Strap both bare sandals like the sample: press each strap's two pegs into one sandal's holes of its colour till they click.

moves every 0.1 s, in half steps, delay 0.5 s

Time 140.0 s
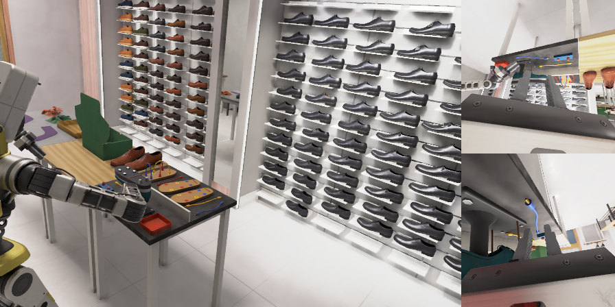C521 R379723620461571559417500445023e422667520 L286672626562577512481499598029e190646587

R496520507499500502496
R492540516
R488546519
R489538517
R491530513
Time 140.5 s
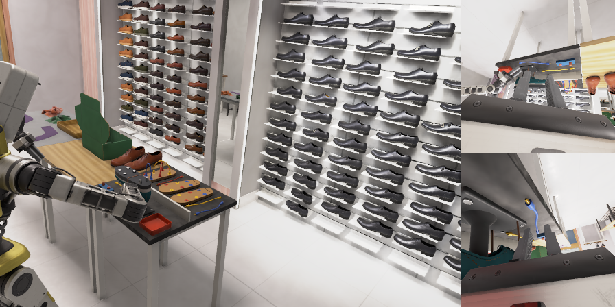C521 R379723620461571559417500445023e422667520 L286673625561579510483500599029e190646587

R492522511
R494516508
R496512507
R498508504
hold
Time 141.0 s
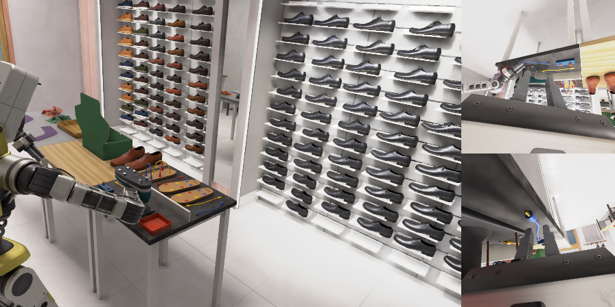C521 R377732624460571559417499445019e419672525 L286673625561579510483500599029e190646588

hold
hold
R500500500500500500481
hold
hold
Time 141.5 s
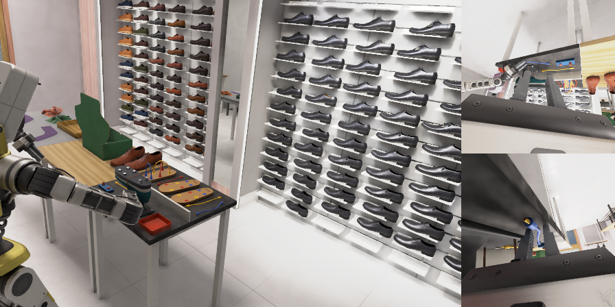C521 R376735625461571559417500445019e417674527 L286673625561579510483500599029e190646588

hold
hold
hold
R506480489e512482490
R514458478
R520432465
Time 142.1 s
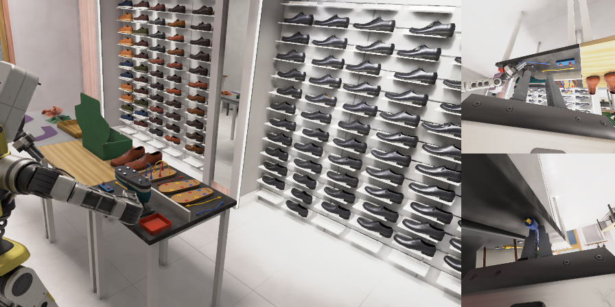C521 R376735625461571559417500445004e417674527 L286673625561579510483500599029e190646588

R516416456
R506404454500498500500
R495398453
R489398452498498499500
R488398449496496498500
R489400447
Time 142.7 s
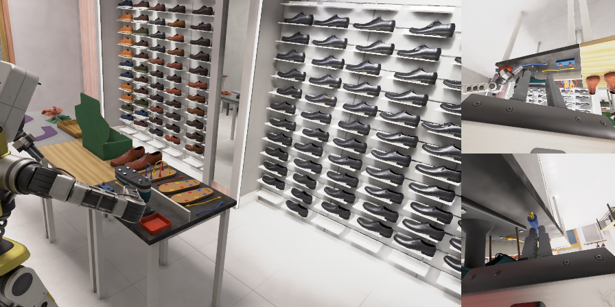C521 R379722618461571559417500445004e423666519 L286673625561579510483500599029e190646587

R490402445
R489402443498496499500
R490402441496496498500
R491406439496496498500
R492412437496494498500
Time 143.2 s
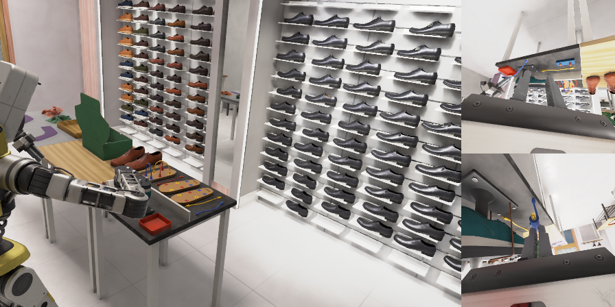C521 R377695605461572557418500443004e428653507 L286673625561579510483500599029e190646587

R503426447493492496500
R512446468491490495500
R519482507491490495500
R518514539495492497500e506510544
R513520536
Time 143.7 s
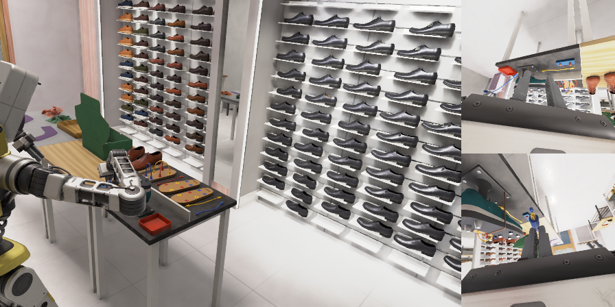C521 R375670589461574554419501441004e428643495 L286673625561579510483500599029e190646587

R505508516501500498500
R502500501
hold
hold
hold
